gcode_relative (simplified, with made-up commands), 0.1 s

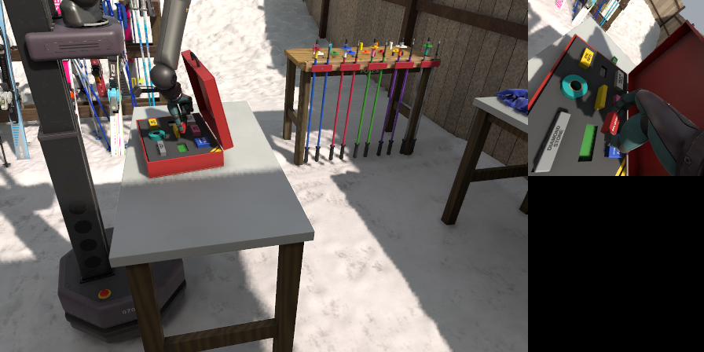R 299 -127 911, 17 -6 -98, 33 94 -1, 39, tips 15 19 124, 24 73 125, 6 74 125, -10 43 55, -22 41 51. Base. Camera 83 -1382 1471, 34 78 -52, 92 -38 3

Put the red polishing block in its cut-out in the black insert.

G91 G1 X-0.8 Y23.5 Z1.6 A0.0 B-0.1 C2.3 S24.1
